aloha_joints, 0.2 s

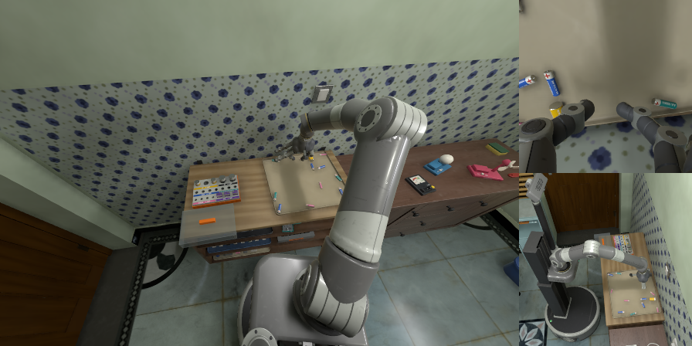R joints 21 45 29 90 -42 49 -84, 716 -10 934, 17 1 -99, 0 100 1, 29, tips 0 -27 176, 30 125 157, 0 25 178, -30 125 157. Torso joints 789. Base. Camera 16 162 1652, 62 4 -78, 7 -100 0
[0.368, 0.789, 0.498, 1.565, -0.729, 0.855, -1.472, 0.19, 0.000, -0.027, 0.176, 0.030, 0.125, 0.157, 0.000, 0.025, 0.178, -0.030, 0.125, 0.157, 0.789, 0.000, 0.000, 0.000]

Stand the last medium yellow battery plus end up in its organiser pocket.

[0.429, 0.850, 0.512, 1.479, -0.741, 0.842, -1.610, 0.19, 0.000, -0.027, 0.176, 0.030, 0.124, 0.158, 0.000, 0.026, 0.178, -0.030, 0.125, 0.157, 0.789, 0.000, 0.000, 0.000]
